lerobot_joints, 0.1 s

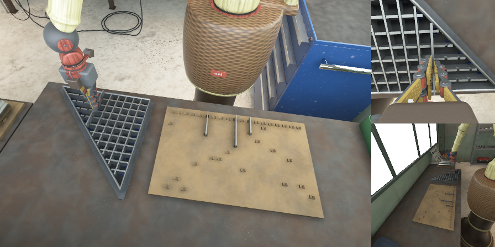R joints 45 33 43 77 0 27 -51, 437 -412 68, 0 0 -100, 10 -100 -1, 3. Torso joints 384. Camera 856 15 714, -55 -11 -83, -26 97 4
{"j1.pos": 45.5, "j2.pos": 33.2, "j3.pos": 42.7, "j4.pos": 76.8, "j5.pos": 0.1, "j6.pos": 27.4, "j7.pos": -51.2, "grip.pos": 2, "t1.pos": 383.9}

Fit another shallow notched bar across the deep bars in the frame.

{"j1.pos": 45.5, "j2.pos": 33.9, "j3.pos": 42.8, "j4.pos": 76.3, "j5.pos": 0.1, "j6.pos": 27.2, "j7.pos": -51.2, "grip.pos": 0, "t1.pos": 383.9}
